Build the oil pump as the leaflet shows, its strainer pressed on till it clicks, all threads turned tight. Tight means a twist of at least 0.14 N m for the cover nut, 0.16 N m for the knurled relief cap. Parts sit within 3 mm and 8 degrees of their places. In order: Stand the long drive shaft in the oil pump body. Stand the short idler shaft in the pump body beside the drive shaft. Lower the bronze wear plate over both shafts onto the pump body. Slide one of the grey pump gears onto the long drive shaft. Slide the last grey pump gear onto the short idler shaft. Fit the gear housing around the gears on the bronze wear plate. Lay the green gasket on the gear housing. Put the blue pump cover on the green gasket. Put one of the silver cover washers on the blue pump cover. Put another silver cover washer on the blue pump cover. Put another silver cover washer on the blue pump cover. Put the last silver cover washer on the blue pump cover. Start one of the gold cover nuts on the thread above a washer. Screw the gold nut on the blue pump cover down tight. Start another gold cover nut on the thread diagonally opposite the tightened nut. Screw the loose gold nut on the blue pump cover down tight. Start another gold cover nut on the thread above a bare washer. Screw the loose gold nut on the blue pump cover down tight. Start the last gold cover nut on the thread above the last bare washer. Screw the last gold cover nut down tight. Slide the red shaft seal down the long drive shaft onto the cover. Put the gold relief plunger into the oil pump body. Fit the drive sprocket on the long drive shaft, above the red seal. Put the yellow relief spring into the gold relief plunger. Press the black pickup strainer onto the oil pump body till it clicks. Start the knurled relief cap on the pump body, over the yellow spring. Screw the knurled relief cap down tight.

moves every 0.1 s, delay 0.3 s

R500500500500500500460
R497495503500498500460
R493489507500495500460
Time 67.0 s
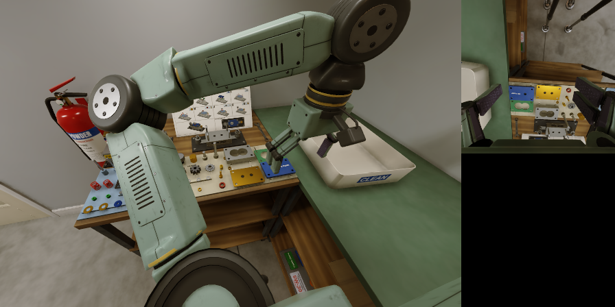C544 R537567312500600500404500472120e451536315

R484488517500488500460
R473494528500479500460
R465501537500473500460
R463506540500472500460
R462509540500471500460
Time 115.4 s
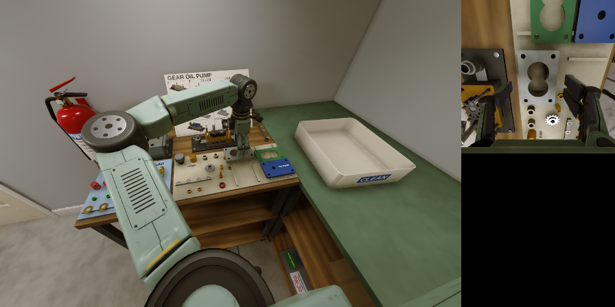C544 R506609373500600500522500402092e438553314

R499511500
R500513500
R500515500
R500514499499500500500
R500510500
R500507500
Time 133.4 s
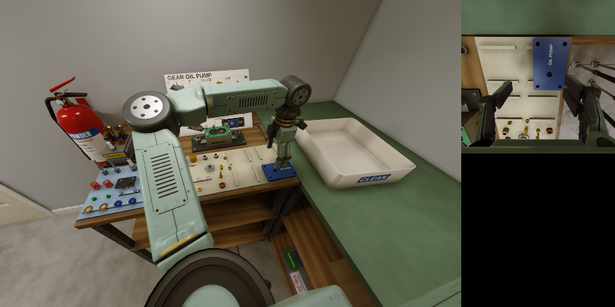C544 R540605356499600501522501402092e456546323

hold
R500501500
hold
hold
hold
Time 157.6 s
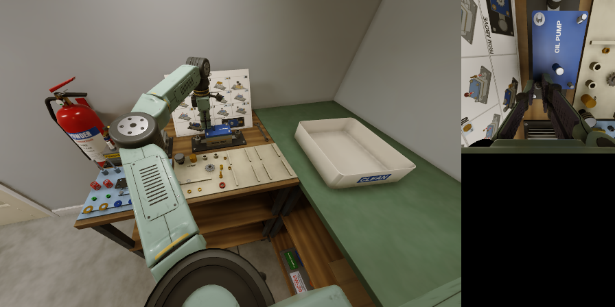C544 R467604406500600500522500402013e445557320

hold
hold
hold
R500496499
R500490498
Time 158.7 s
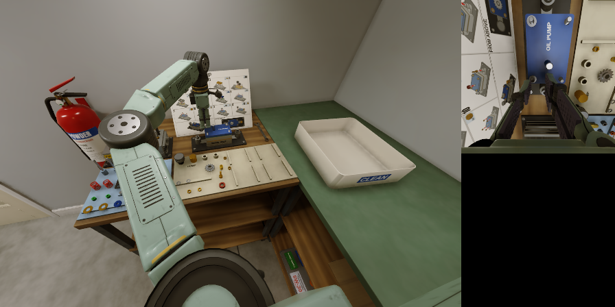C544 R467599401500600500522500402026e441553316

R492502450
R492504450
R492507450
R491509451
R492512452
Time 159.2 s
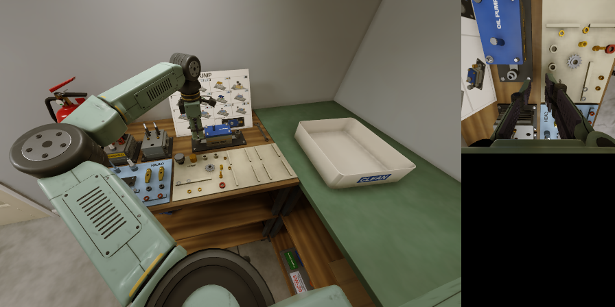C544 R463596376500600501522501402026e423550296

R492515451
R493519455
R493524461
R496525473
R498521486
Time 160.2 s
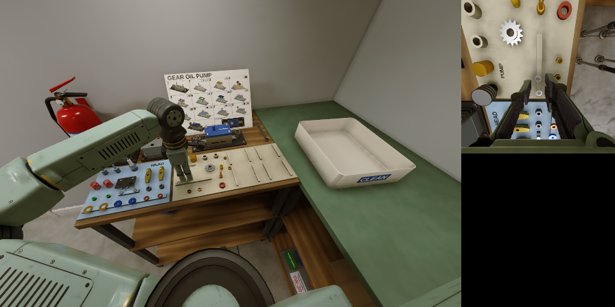C544 R456612338500600500522500402026e406557262

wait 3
R500504500
R500509500
R500513500
R500515500
R500513500
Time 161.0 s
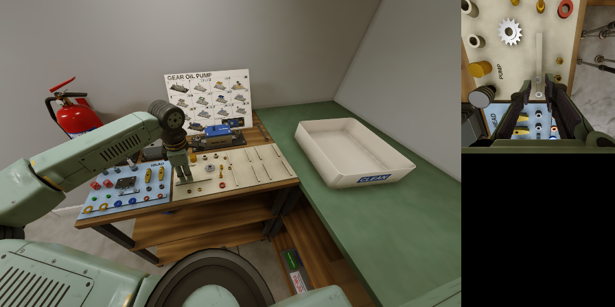C544 R456614338500600500522500402026e406558263

R500508500
hold
hold
R500500500
hold
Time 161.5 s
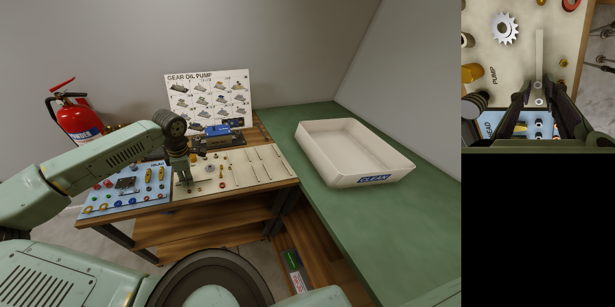C544 R456620338500600500522500402025e405561263

R500500500500500500485
hold
hold
hold
hold
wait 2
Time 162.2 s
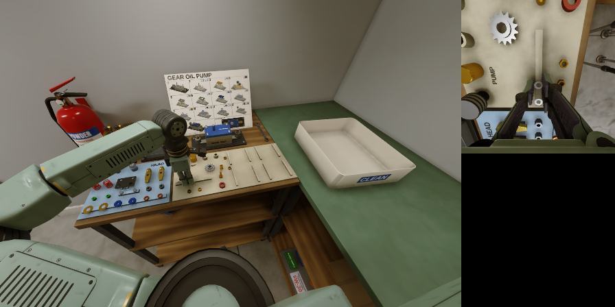C544 R456620338500600500522500402014e405561263

hold
R500499501
R501493501
R503485504
R509478513
R515475524
R521475533
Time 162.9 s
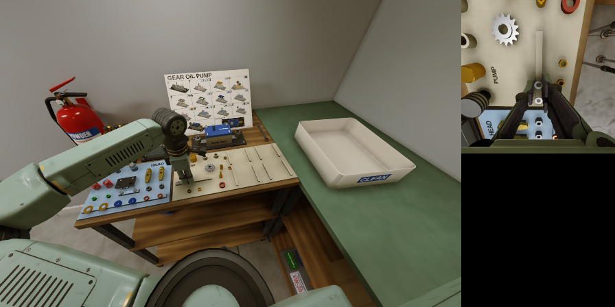C544 R457618338500600500522500402013e406560263

R525476538
R526479539
R526482539
R527485541
R527486542
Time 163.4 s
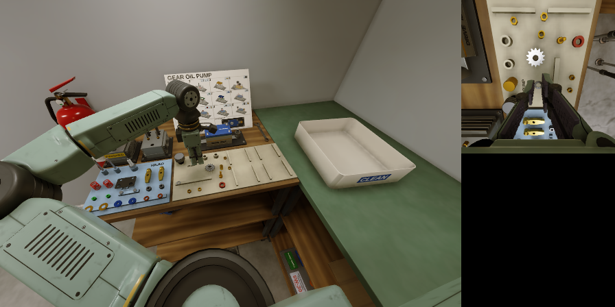C544 R467605353500600499522499402013e412553279

R526488541
R527489542
R528491543
R528494543
R526500540
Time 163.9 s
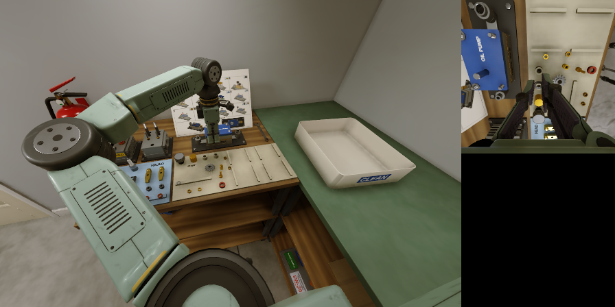C544 R479598373500600499522499402013e427549301

R523506536
R514511524
R506514512
R501510503
R500504501
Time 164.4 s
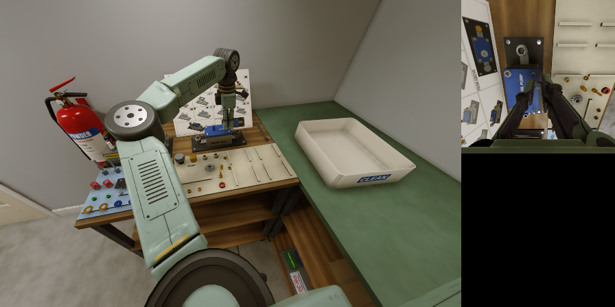C544 R495597396500600499522499402013e447550319

hold
hold
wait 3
R500502500
R500505500
R500507500
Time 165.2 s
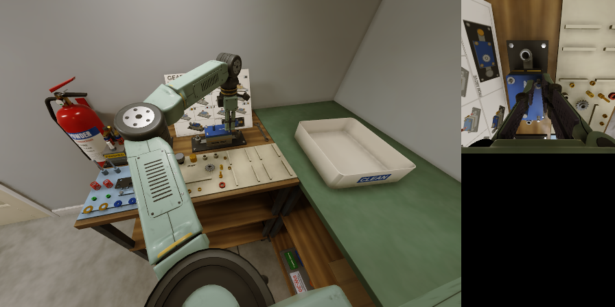C544 R495600398500600500522500402013e449552321

R500508500
R500508500
R500507500
R500504500
hold
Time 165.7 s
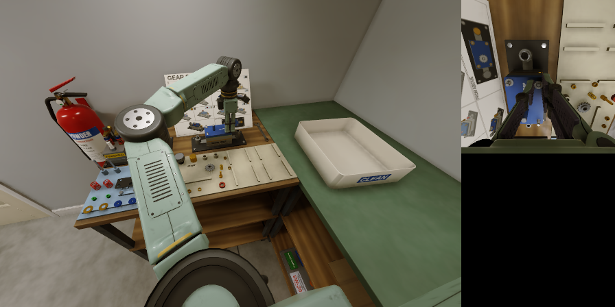C544 R495603398500600500522500402013e449553321

hold
R500500500500500500512
hold
hold
hold
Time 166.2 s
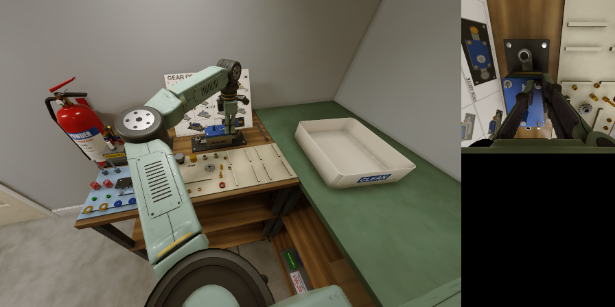C544 R495604398500600500522500402013e448554321

R500499499
R499492499
R497484496
R488480485
R478481472
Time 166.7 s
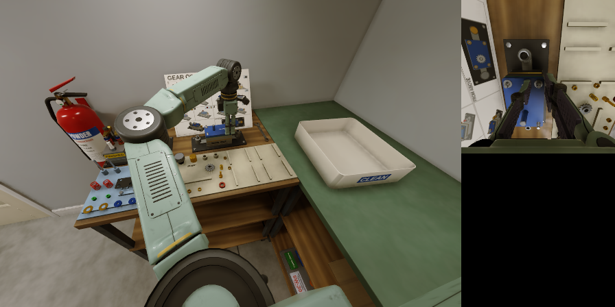C544 R495604398500600500522500402026e448554321

R471486463
R468493458
R466499457
R465503456
R466506456
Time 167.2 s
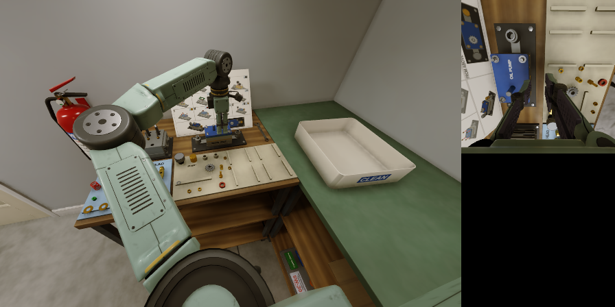C544 R486595385500600501522501402026e438549312

R466508456
R467509458
R467511458
R468514458
R468517458
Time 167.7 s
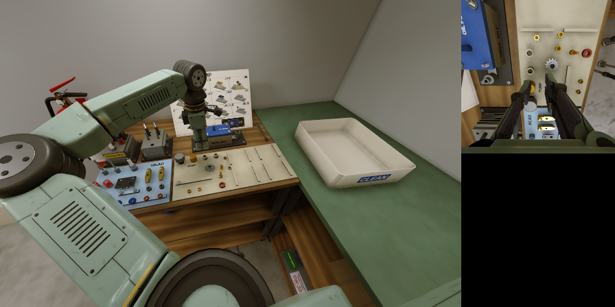C544 R467598361500600501522501402026e419549289

R470520462
R474523467
R482523478
R492518490
R498511496
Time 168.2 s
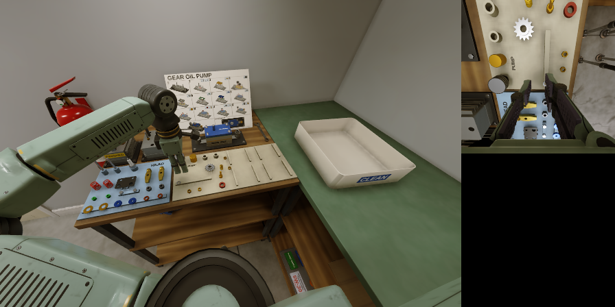C544 R451606340500600501522501402026e407555264

hold
R499500500
hold
hold
hold
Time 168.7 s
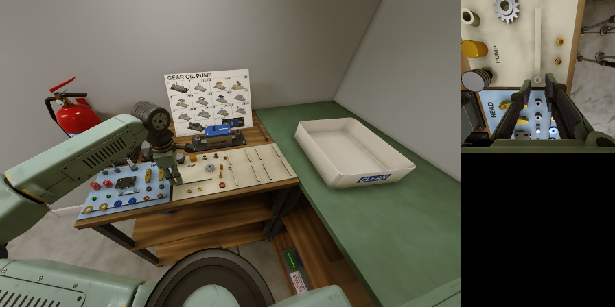C544 R447613335500600500522500402026e405559256

hold
R500504501
R500509501
R500514501
R500515500
R500512500
R500508500
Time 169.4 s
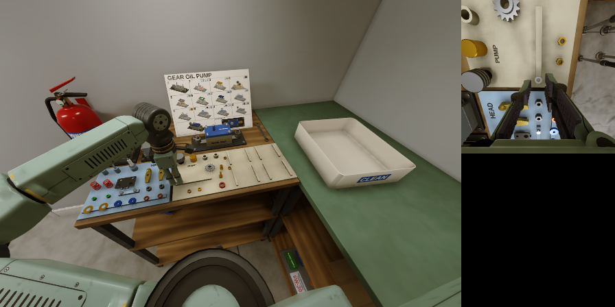C544 R447615336500600500522500402026e405560256

hold
R500501500
hold
hold
R500500500500500500485
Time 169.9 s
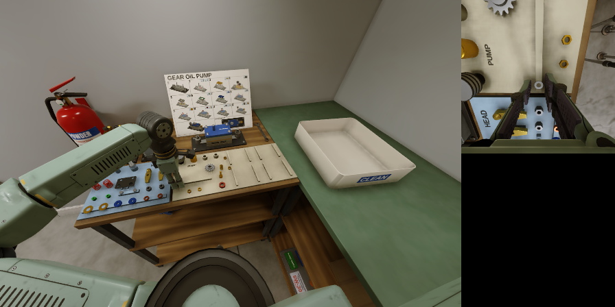C544 R447620336500600500522500402026e404563256

hold
hold
hold
hold
hold
hold
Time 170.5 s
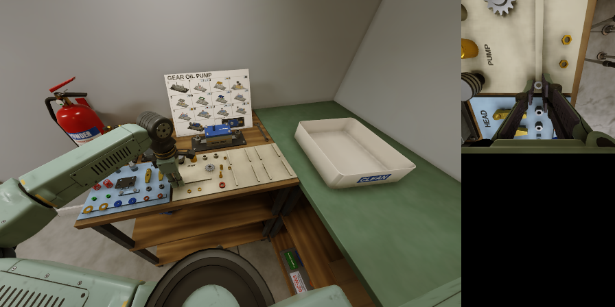C544 R447620336500600500522500402014e404563256

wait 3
R500496501
R501489502
R504480509
R508474520
R513473531
R516474539
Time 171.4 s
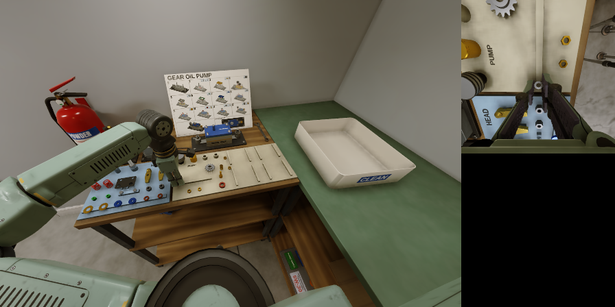C544 R447618336500600500522500402013e404562257

R517477542
R519479544
R519483544
R519484545
R519487546
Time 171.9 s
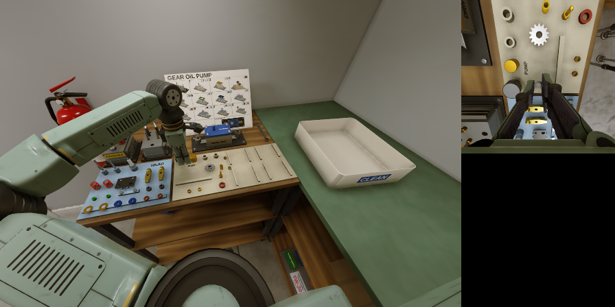C544 R454604353500600499522499402013e410554275

R519490547
R519495545
R518500544
R513507534
R507513520
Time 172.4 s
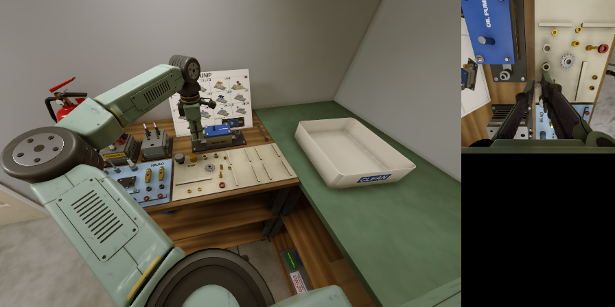C544 R464596377500600499522499402013e424550298

R502513507
R500507502
R500502500
R500501500
hold
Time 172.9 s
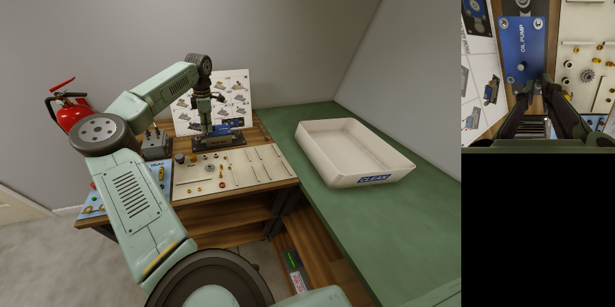C544 R471599392500600499522499402013e434553311

hold
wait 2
R500502500
R500504500
R500507500
R500508500
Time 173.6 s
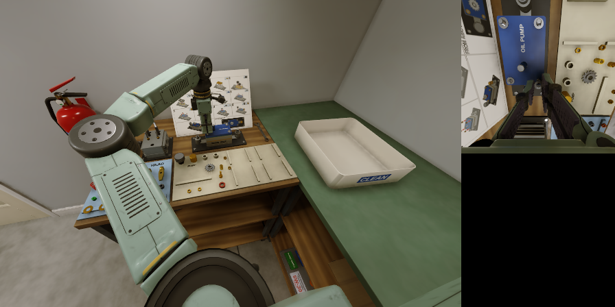C544 R471600392500600500522500402013e434553311

R499508500
R499506500
R500504500
hold
R500500500
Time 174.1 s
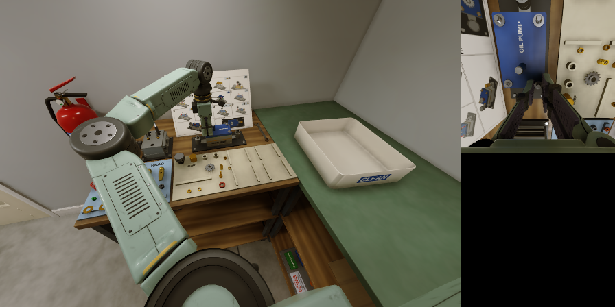C544 R471604392500600500522500402013e434554311

hold
R500500500500500500510
R500500500
hold
hold
R500499500
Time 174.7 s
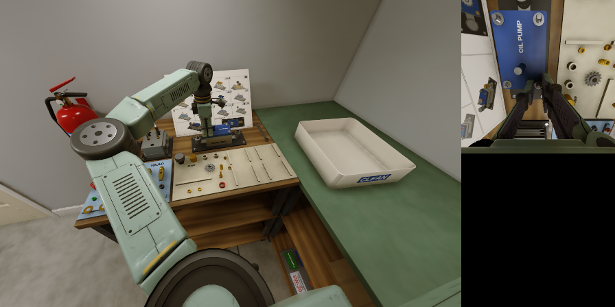C544 R471604392500600500522500402016e433555311

R500492500
R500485496500497500500
R499480482500487500500
R498480467500477500500
R498486456500469500500
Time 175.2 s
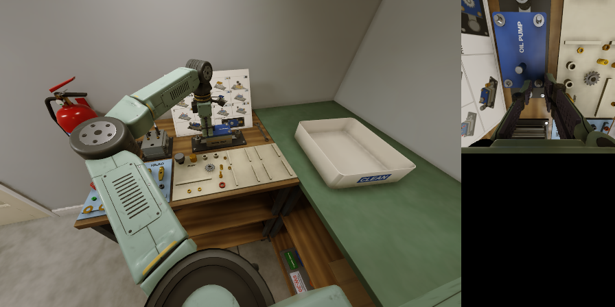C544 R471602392500600500522500403024e434554310

R498495449500464500500
R498502447499462499500
R498507446499462499500e476498461
R498510446499462499500e476507462
R498513447499462499500e480503461
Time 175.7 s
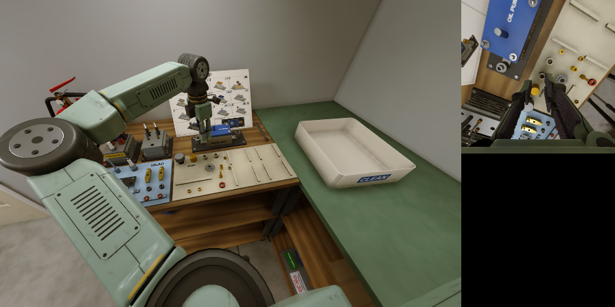C544 R470596372499600501567501426024e424546296

R498516448499462500500e482506462
R499518449499464500500e482512464
R499523455499468499500
R499526462499472499500
R499523475499482499500
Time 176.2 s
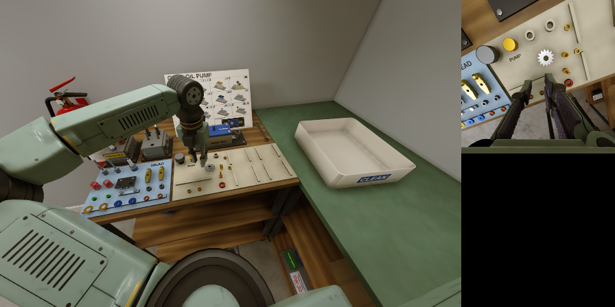C544 R469601346499600501598501480024e413547275

R499518488499492500500
R500511497499497500500
hold
hold
R500500500
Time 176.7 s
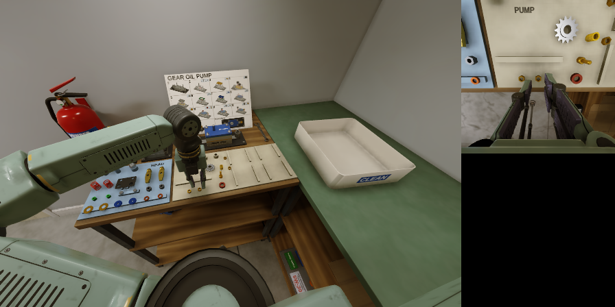C544 R468614329500600500598500521024e408550261

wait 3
R500504500
R500508500
R499514500500501500500
R499516500
R500513500
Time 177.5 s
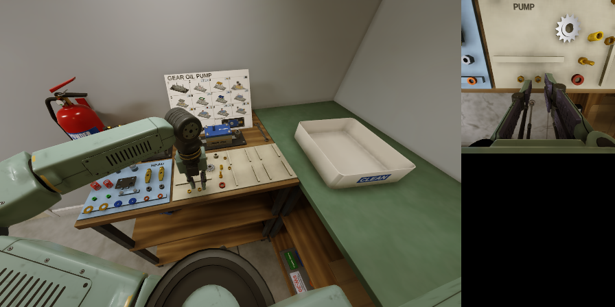C544 R468615329500600500598500522024e408550262

R501507500
R500503500
hold
hold
R500500500
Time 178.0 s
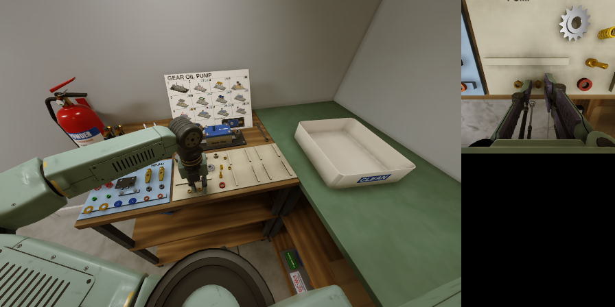C544 R468621329500600500598500521024e407553263

R500500500500500500483
hold
hold
hold
hold
hold
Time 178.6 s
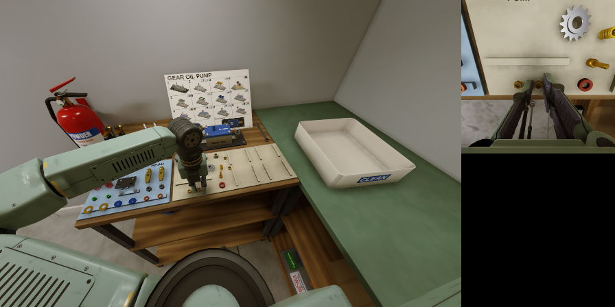C544 R468621329500600500598500521016e407553262

hold
hold
hold
hold
hold
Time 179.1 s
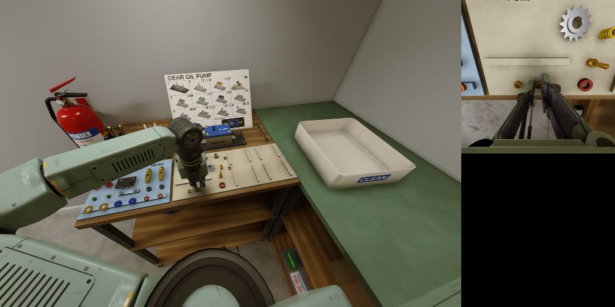C544 R468621329500600500598500521011e407553262

hold
R500499500
R501493502500498500500
R502485505500496500500
R505478517500487500500
R509475530500478500500e509493528
R512475540500471500500e512499539
R513478544500468500500e516495541
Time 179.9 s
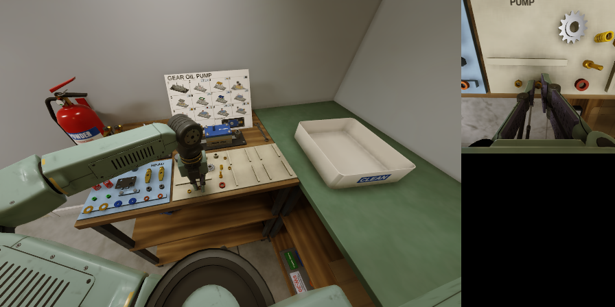C544 R468619330500600500597500523011e408552263

R514480547500465500500e519498544
R515483548501464500500e521497542
R514486548501464501500e525491538
R514485548501464501500e528488536
R514486548501464500500e527500537
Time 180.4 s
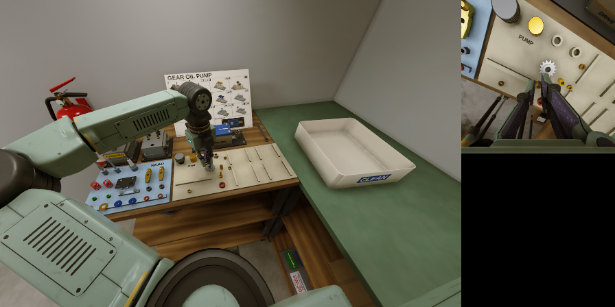C544 R475605351500600499571500570011e416548283

R514488549501464500500e529504537
R514491549501464501500
R514491549501463501500
R514492550501463501500
R514496551501463501500
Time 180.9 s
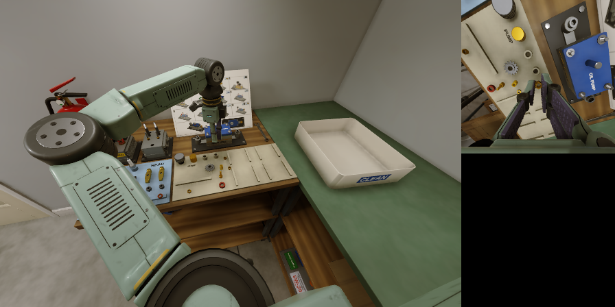C544 R482598377501600499512501599011e430547304

R514501548502465501500
R512505544502468501500
R508510530501478500500
R503513514501489500500
R500510505
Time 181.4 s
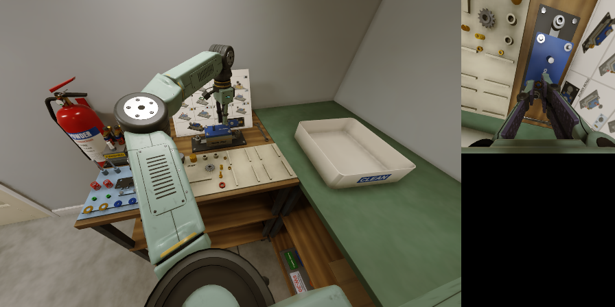C544 R490595403500600499447501585011e454547322

R499505502
hold
hold
R500500500
hold
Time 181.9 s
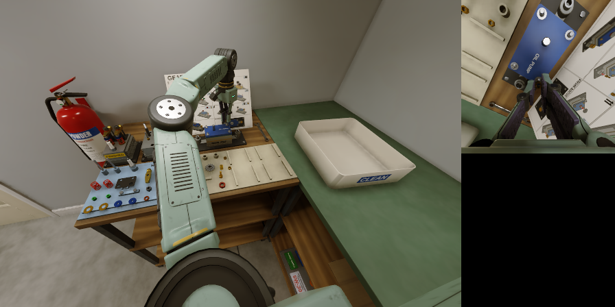C544 R492599412500600500430500571011e463550327

hold
R500502500
R500504499500499500500
R500507499
R500508500
R500508500
R500507500500504500500
